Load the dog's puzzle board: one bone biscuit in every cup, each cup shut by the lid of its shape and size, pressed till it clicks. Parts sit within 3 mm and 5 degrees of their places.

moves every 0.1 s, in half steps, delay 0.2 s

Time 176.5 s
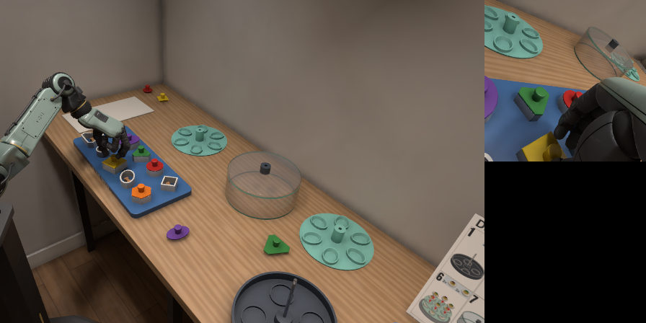C535 R410679498500600500600500501027t519534649i531581650m508580650r487550570e359648413

R557500410499502499500r500500503
R557500413499504499500i500499500r500500502
R557500418
R560502424
R563502427499502499500
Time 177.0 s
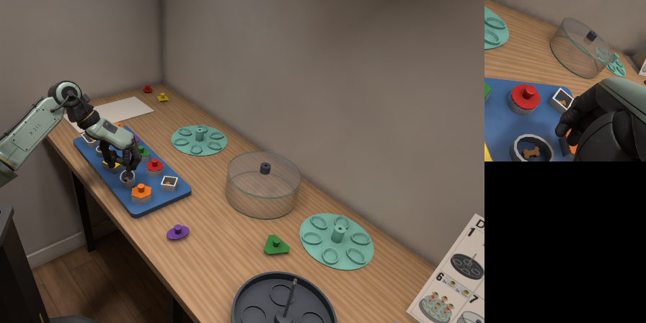C535 R424675475499600501600501500035t519529649i531583650m508583650r487548579e353647401

R566500430
R570500434
R574502436499502499500
R580504436
R584504437
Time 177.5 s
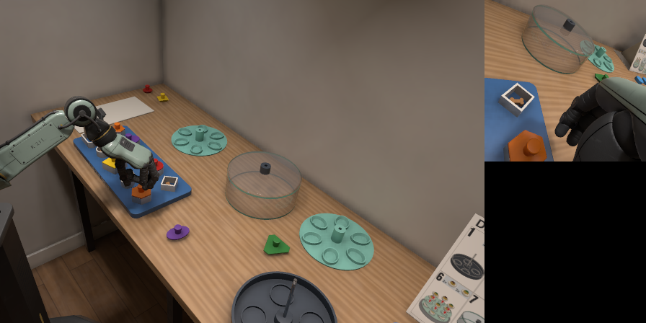C535 R442675455499600501600501499034t519529649i531583650m508583650r487548579e347647403

R584512440499504499500
R585524444
R575536454
R555546468499502496500
R534548480
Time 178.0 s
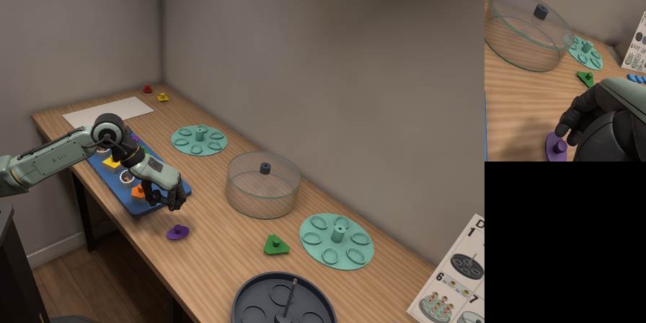C535 R464678438499600500600501497034t519529649i531583650m508583650r487548579e356648411

R511540492
R501526499
hold
R501504501500500500500
hold
